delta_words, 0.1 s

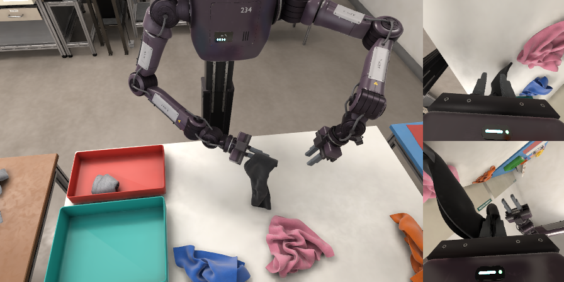R 218 825 561, 92 8 -37, 37 -42 83, 8. L 380 815 557, -34 94 2, -4 0 -100, 30. Base. Camera 1873, 2 79 61, 100 -3 0

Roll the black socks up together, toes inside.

R left 1 near 1 tipnear 8 ccw 2 tipleft 4 close 1 L right 0 B500500500
